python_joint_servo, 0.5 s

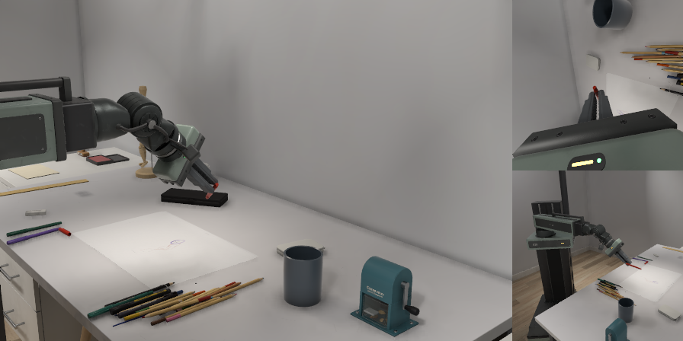R joints -48 36 14 -44 -110, 519 576 225, 36 65 -67, -32 -59 -74, 8. Torso joints 647. Camera 733 -597 576, -9 96 -26, 100 10 0
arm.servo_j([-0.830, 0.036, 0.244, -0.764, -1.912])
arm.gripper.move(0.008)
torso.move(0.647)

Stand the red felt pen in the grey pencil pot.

arm.servo_j([-0.804, 0.056, 0.058, -0.731, -2.131])
arm.gripper.move(0.000)
torso.move(0.646)
